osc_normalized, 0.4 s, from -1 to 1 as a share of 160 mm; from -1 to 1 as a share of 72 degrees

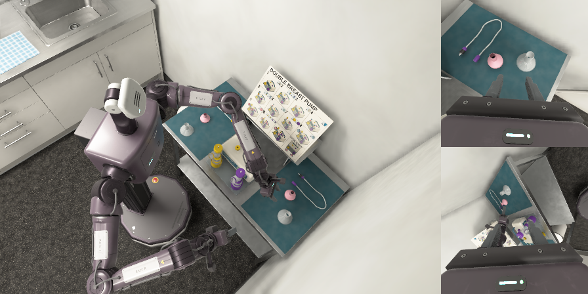R 519 -191 347, 41 56 -72, -73 -28 -63, 59. L 708 105 134, 58 -4 -82, -6 -100 0, 48. Base. Camera 480 -430 1553, -7 44 -90, 95 31 7

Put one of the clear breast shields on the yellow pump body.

[0.010, 0.005, -0.004, 0.000, 0.000, 0.000, -0.08, 0.010, 0.004, -0.003, 0.000, 0.000, 0.000, 0.12, 0.290, -0.176, -0.002]
